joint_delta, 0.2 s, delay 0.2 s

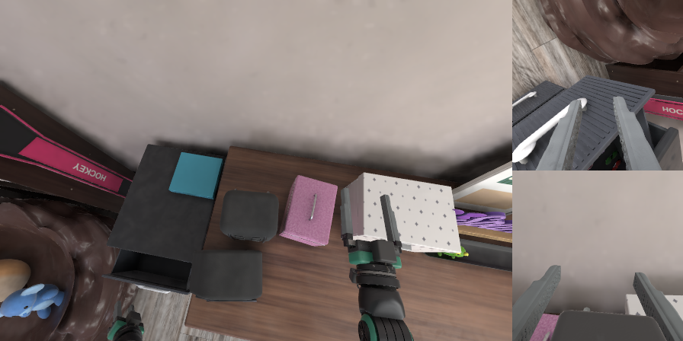R joints 5 -22 142 0 -38 7, 376 -232 1025, 99 -9 -14, -10 -99 -11, 80. L joints 87 -29 97 28 -34 -134, 77 423 675, 30 57 -77, 36 68 64, 34. Torso joints 267. Base. Camera 256 2 1478, 36 1 -93, 3 -100 0

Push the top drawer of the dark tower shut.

R500500499499501501500 L401562351556587449500 B500500500
